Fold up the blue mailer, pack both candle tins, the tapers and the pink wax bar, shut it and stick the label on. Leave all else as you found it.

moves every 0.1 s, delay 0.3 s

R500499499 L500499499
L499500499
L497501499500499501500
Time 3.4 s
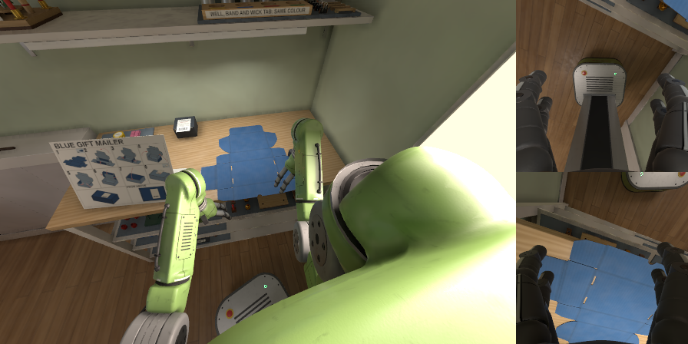C552 R535645355500600500415500448126t518426647i518574647m482574647r482426647e533610283 L452651311500600500585500552126t518574647i518426647m482426647r482574647e449610237 E468553

L494502499501498503500
L490504499502498505500
L486506500502497506500
L481507500502496508500e500502496
L478507501503494510500e500501495
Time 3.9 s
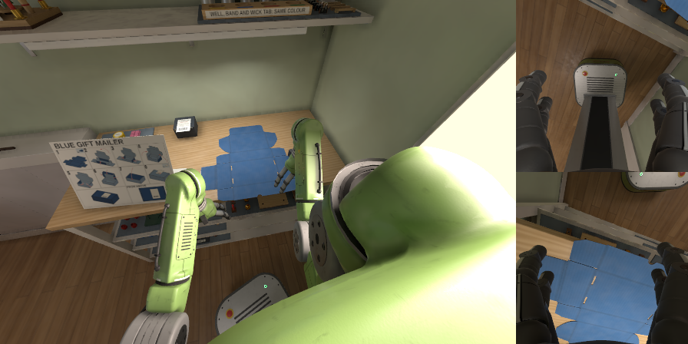C552 R535645355500600500415500448126t518426647i518574647m482574647r482426647e533610283 L451651311498600500584501554126t518574647i518426647m482426647r482574647e449610237 E468553

L474508501504493512500e500503493
L470509501505493513500e500505493
L467508502506493515500e499505491
L465506503508493516500e500505490
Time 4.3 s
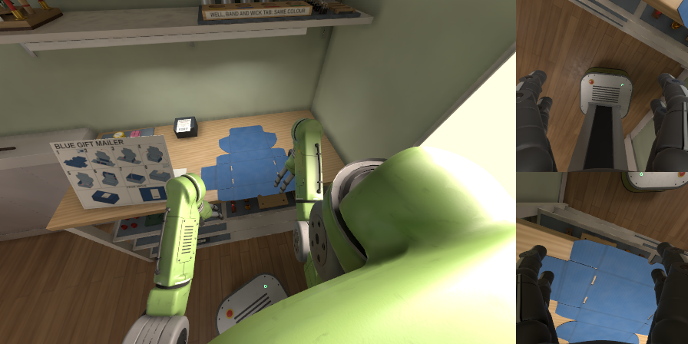C552 R535645355500600500415500448126t518426647i518574647m482574647r482426647e533610283 L444655312487599503581509558126t518574647i518426647m482426647r482574647e449612235 E468553

L464504503510493517500e500505489
L462502504511493518500e500506488
L462500506513494519500e500506487
L463498507515495519500e500506486
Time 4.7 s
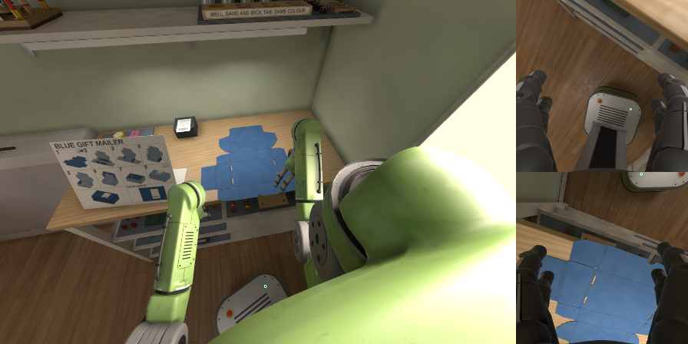C552 R535645355500600500415500448126t518426647i518574647m482574647r482426647e533610283 L430658313468594509572518567126t518574647i518426647m482426647r482574647e448614232 E468553

L465495508517497519500e500506484
L469492509518499519500e500506483
L473489512519501518500e500506483
L479487514521504517500e500506483
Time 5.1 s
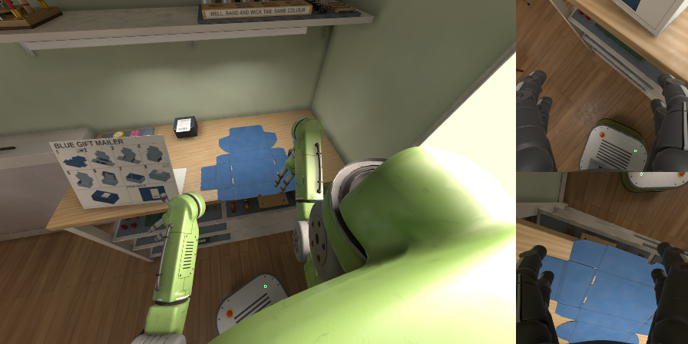C552 R535645355500600500415500448126t518426647i518574647m482574647r482426647e533610283 L414657317444581520560522577126t518574647i518426647m482426647r482574647e448615228 E468553

L485485517521508516500e500505482
L492482520520512515500e500504483
L499478523519515515500e500503486
L508476527516519515500e501502488
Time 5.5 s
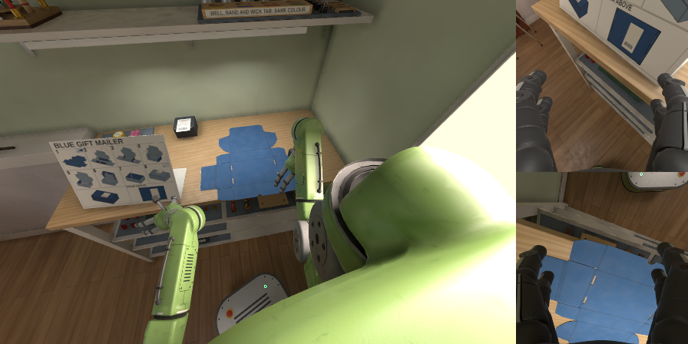C552 R535644355500600500415500448126t518426647i518574647m482574647r482426647e533609283 L402652323428557539556515582126t518574647i518426647m482426647r482574647e448617221 E468553

L516475530513523516500e501500492
L522474533509526517500e501499496
L529476534506528519500e500499500
L535478534502530522500e500499504
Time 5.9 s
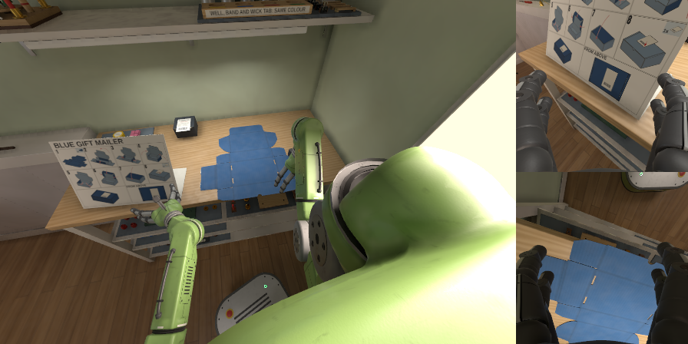C552 R535644355500600500415500448126t518426647i518574647m482574647r482426647e533609283 L401644333429530564569508572126t518574647i518426647m482426647r482574647e448618216 E468553

L540482532499531524500e500497507
Re500501500 L543487529496532525500e499494510
L545494524494532525500
L545500518493532526500e498495512
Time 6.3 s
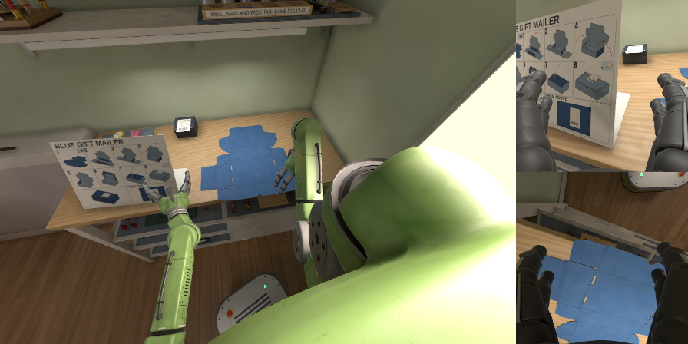C552 R535645355500600500415500448126t518426647i518574647m482574647r482426647e533610283 L413634348454508588587523543126t518574647i518426647m482426647r482574647e448618216 E468553

L543504511492531525500
L541507505491531525500
L536505499491530524500
L531503495492529524500e496497514
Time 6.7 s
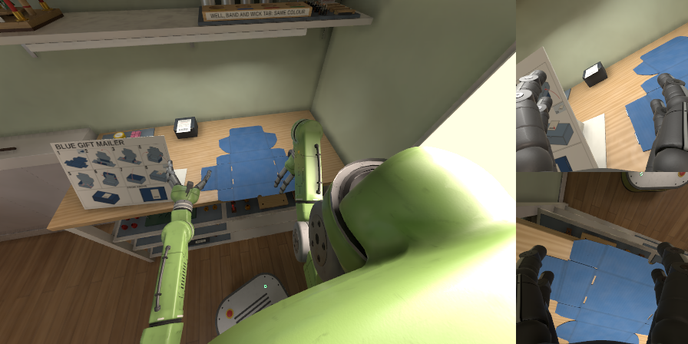C552 R535646355500600500415500448126t518426647i518574647m482574647r482426647e533611283 L432632358494505600583556502126t518574647i518426647m482426647r482574647e448617220 E468553

L525501491493528524500e495498514
L518498488494527525500e495498515
L511495485494526525500e494494515
L504496482494524525500e494495515
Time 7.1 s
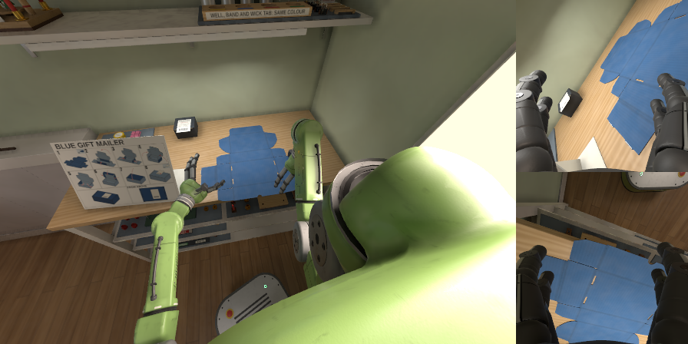C552 R535645355500600500415500448126t518426647i518574647m482574647r482426647e533611283 L448635359529521593553577465126t518574647i518426647m482426647r482574647e446614225 E468553

L496495481494522525500e494495515
L489496480494520525500
L483496479493518525500
L477498477492517525500
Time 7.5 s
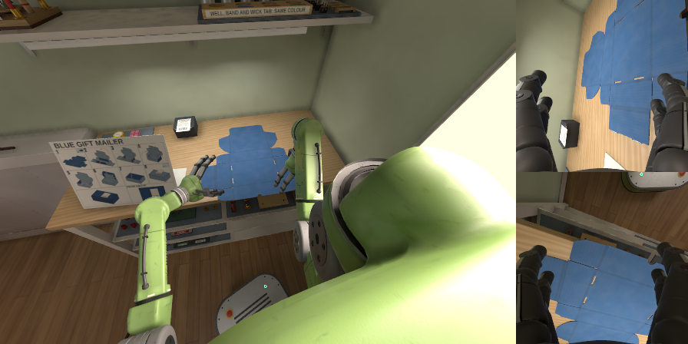C552 R535645355500600500415500448126t518426647i518574647m482574647r482426647e533610283 L454635353549542576509585447126t518574647i518426647m482426647r482574647e445612231 E468553

L472496477492515525500
L468496477492513524500
L466494478493511523500
L463493478492510523500
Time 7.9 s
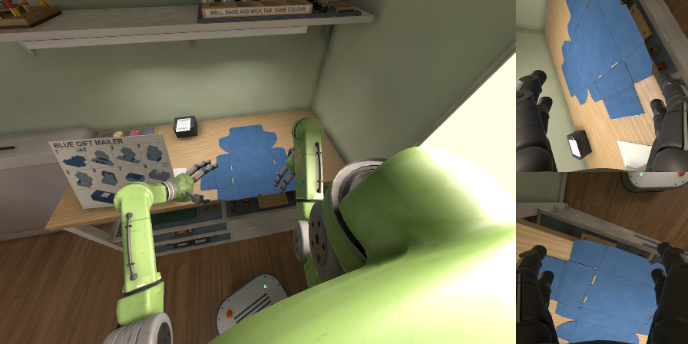C552 R535644355500600500415500448126t518426647i518574647m482574647r482426647e533609283 L448634344547566559467575443126t518574647i518426647m482426647r482574647e442608235 E468553

L462491479492508522500
L462489480492507520500
L464489480493506519500
L466487481493505518500
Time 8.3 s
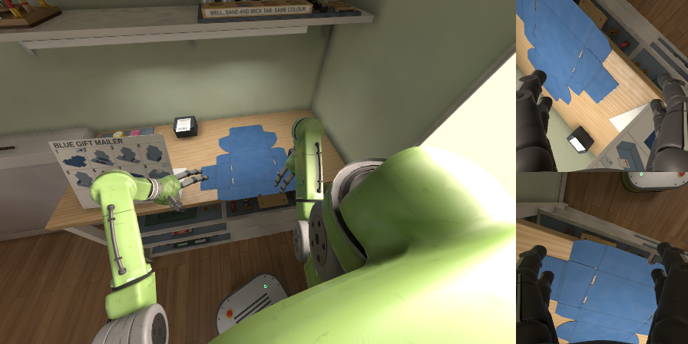C552 R535644355500600500415500448126t518426647i518574647m482574647r482426647e533609283 L434634334531584544436553444126t518574647i518426647m482426647r482574647e440605238 E468553

L468487482493504516500
L470486484494503514500
L473487486495502513500
L477488487495502511500
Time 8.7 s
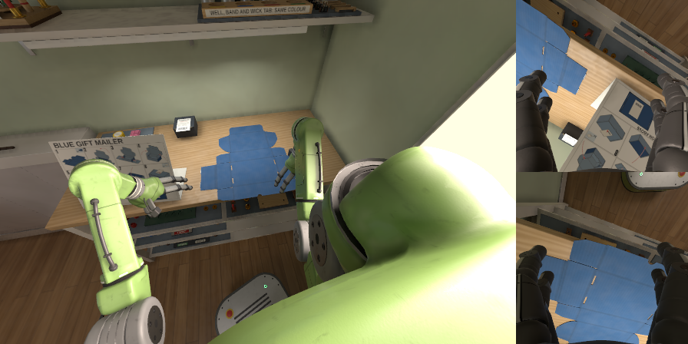C552 R535644355500600500415500448126t518426647i518574647m482574647r482426647e533609283 L418630326511594533421528446126t518574647i518426647m482426647r482574647e439604241 E468553

L482490488496502509500
L485491490497501507500
L489494493497500506500
L493495495498500504500
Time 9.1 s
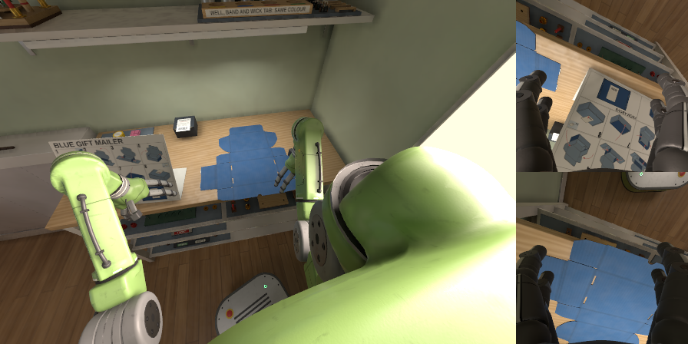C552 R535644355500600500415500448126t518426647i518574647m482574647r482426647e533609283 L407625321495596526415510447126t518574647i518426647m482426647r482574647e437602243 E468553

hold
L499498498
hold
hold
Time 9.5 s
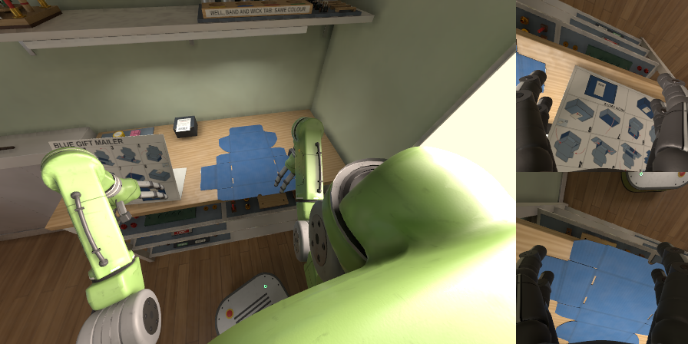C552 R535644355500600500415500448126t518426647i518574647m482574647r482426647e533609283 L401623318487597522415501448126t518574647i518426647m482426647r482574647e437602244 E468553

hold
hold
hold
hold
L501499498
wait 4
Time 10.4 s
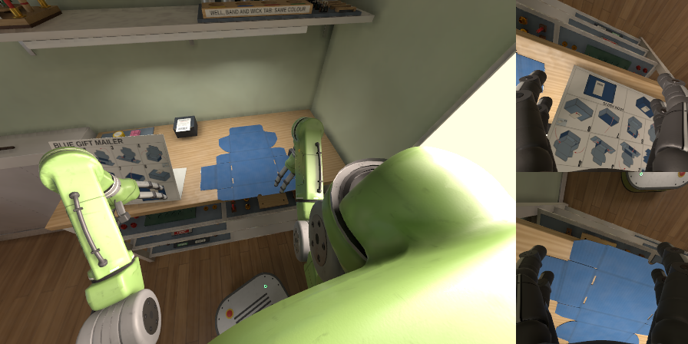C552 R535644355500600500415500448126t518426647i518574647m482574647r482426647e533609283 L401622317487597522415500448126t518574647i518426647m482426647r482574647e437602243 E468553

R499500499
R496501500500499500500
R493501502501498499500
R490502503501497499500
R487503504501497498500
R483504505501496498500
R480504506501496498500
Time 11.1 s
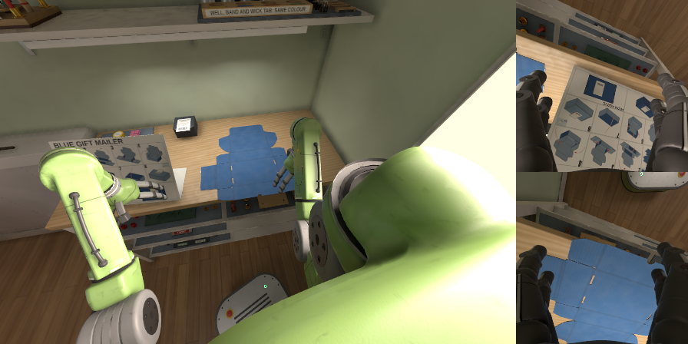C552 R533645355501600500415500447126t518426647i518574647m482574647r482426647e532610284 L401622317487597522415500448126t518574647i518426647m482426647r482574647e437602243 E468553

R476505506501495498500
R472506506501494498500
R468505507502493497500
R465506507503492497500
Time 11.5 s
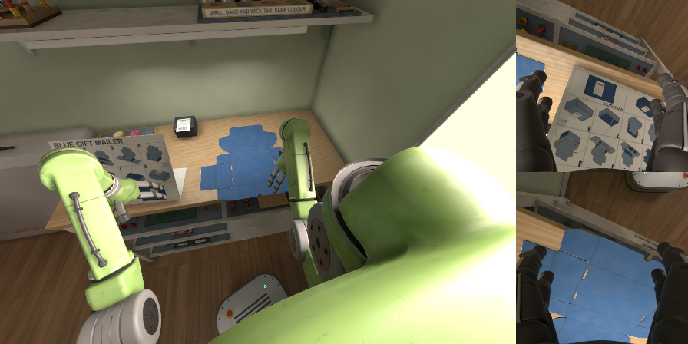C552 R527646358504600501418504442126t518426647i518574647m482574647r482426647e531612286 L401622317487597522415500448126t518574647i518426647m482426647r482574647e437602243 E468553

R467507506504490493500
R481510507506487484500
R502510509509482473500
R519504512512478463500e492516489
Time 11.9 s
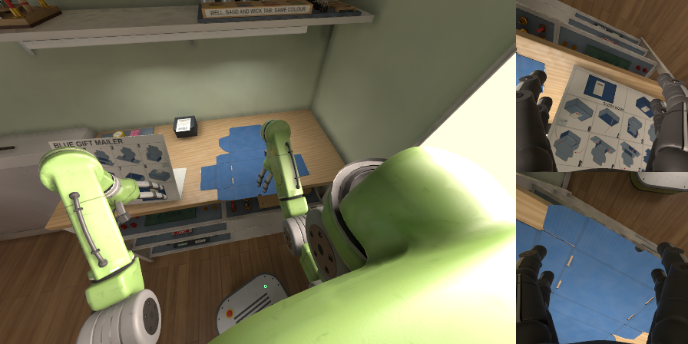C552 R514649361508600504424508435126t518426647i518574647m482574647r482426647e527615289 L401622317487597522415500448126t518574647i518426647m482426647r482574647e437602243 E468553

R523491514514475457500e495520485 Le499501502
R516477516515473453500e496520484 Le499499501
R504462516516471450500e498517483
R487449513517470447500e501518482 Le499500501
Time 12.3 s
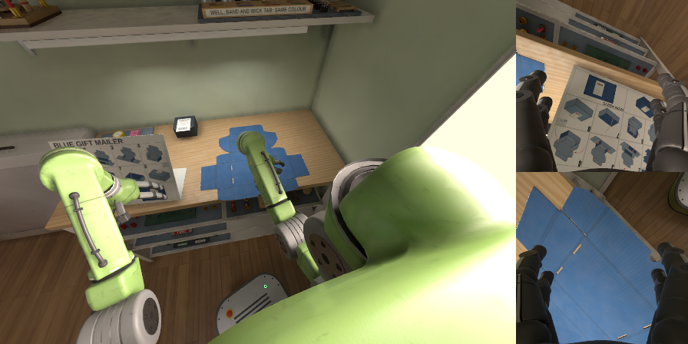C552 R514652366539590520450538422126t518426647i518574647m482574647r482426647e523619288 L401622317487597522415500448126t518574647i518426647m482426647r482574647e437602243 E468553

R468438506518470444500e503519481 L500500499e500499501
R446431494520469441500e507518481 Le499500500
R424429478523469439500e511517481 Le500500501
R404433457526469438500e514516482
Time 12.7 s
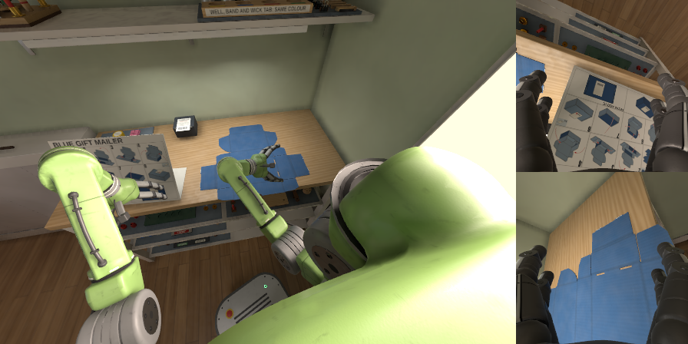C552 R517637374571542557520566427126t518426647i518574647m482574647r482426647e522626281 L401622317487597522415500448126t518574647i518426647m482426647r482574647e437601244 E468553

R395443439529472439500e516514485 Le499500501
R406457442526477446500e516509489
R431467467519483458500e512501494
R453475493511488467500e508497497
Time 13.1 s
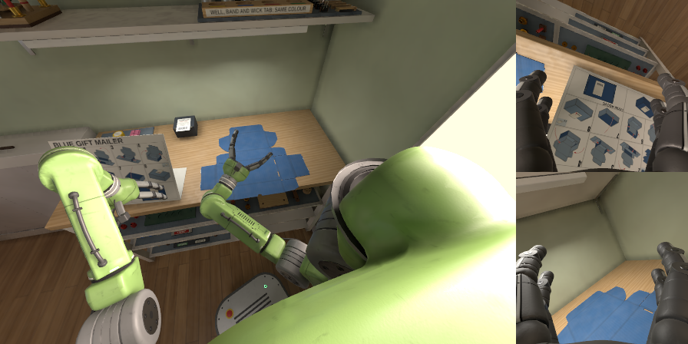C552 R487607367542468585589533468126t518426647i518574647m482574647r482426647e526633274 L401622317487597522415500448126t518574647i518426647m482426647r482574647e437601244 E468553

R464480506507490472500
R468485508505491472500
R470489507504491472500
R471494506503491472500
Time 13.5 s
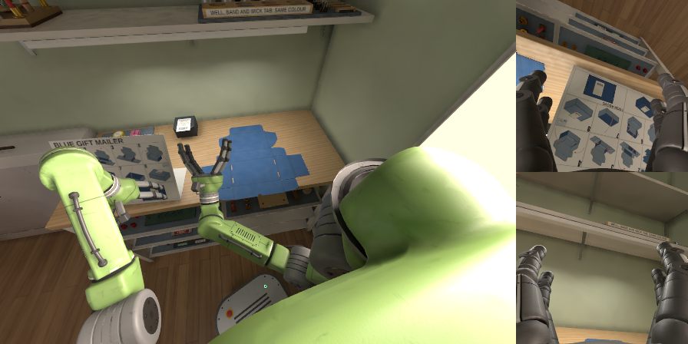C552 R454592353489437577597477495126t518426647i518574647m482574647r482426647e530635271 L401622318487597522415500448126t518574647i518426647m482426647r482574647e437602244 E468553

R473499505502491472500
R477504504502491471500
R481509503502491471500
R485514502501491471500
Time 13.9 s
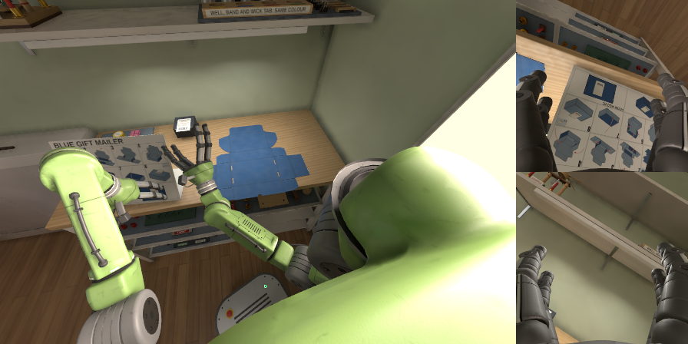C552 R439588355456443570581442504126t518426647i518574647m482574647r482426647e531633271 L401622317487597522415500448126t518574647i518426647m482426647r482574647e437602244 E468553

R490517500500491472500
R492518498498491473500
R493520496496491474500e498490502
R495522496493492475500e495493505
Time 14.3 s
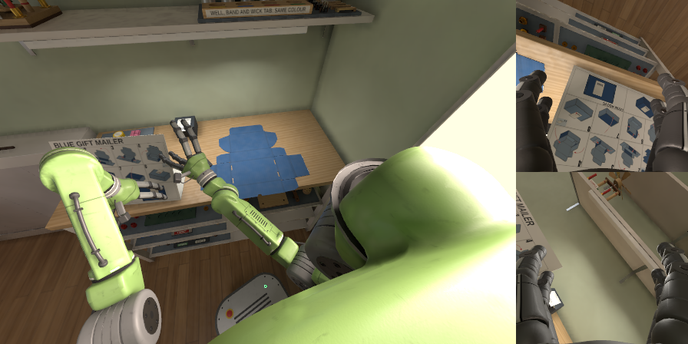C552 R429593356429465562551415511126t518426647i518574647m482574647r482426647e532629270 L401622317487597522415500448126t518574647i518426647m482426647r482574647e437602244 E468553

R501524498491495476500e494496506
R508525502489499476500e494496507
R517525506489503476500e494495508
R526524509489506477500e494495508
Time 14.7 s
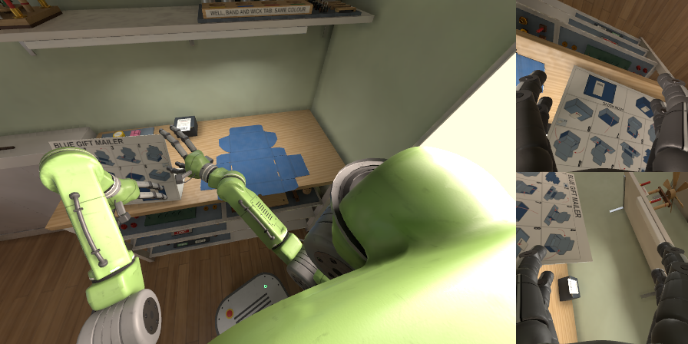C552 R425602355415497553516403520126t518426647i518574647m482574647r482426647e532626271 L401622317487597522415500448126t518574647i518426647m482426647r482574647e437602244 E468553

R533523511490509477500e495495507
R539520512490512478500e495495507
R544516513491514478500e494493507 Le500501500
R543513510493512478500e493493508 Le500502501
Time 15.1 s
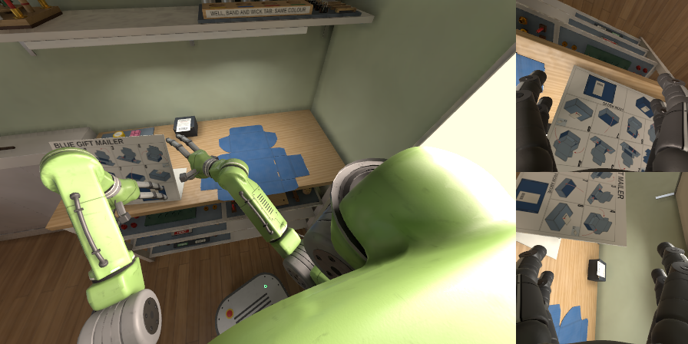C552 R432614357421532553486407535126t518426647i518574647m482574647r482426647e530625273 L401623317487597522415500448126t518574647i518426647m482426647r482574647e437602243 E468553

R534512504495503476500
R520513497497490473500
R509512492499479471500
R504510489499473472500e484490520
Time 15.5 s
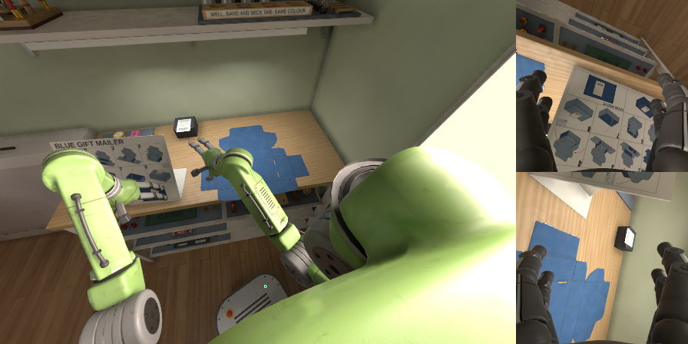C552 R449622363445560558467420550126t518426647i518574647m482574647r482426647e528623275 L401623317487597522415500448126t518574647i518426647m482426647r482574647e437603244 E468553

R504506489499471474500
R507502491500471477500
R509499492501472479500
R509498493501473481500
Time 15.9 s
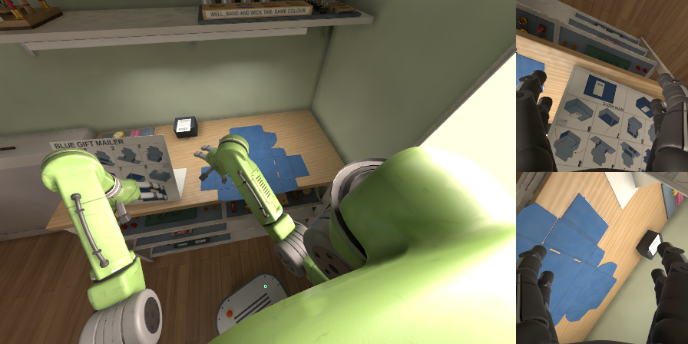C552 R455628360459579546429441539126t518426647i518574647m482574647r482426647e523618281 L401623317487597522415500448126t518574647i518426647m482426647r482574647e437603244 E468553

R509496495501474483500
R509494497501476485500
R509494498501478486500e492492512
R509493499501480488500
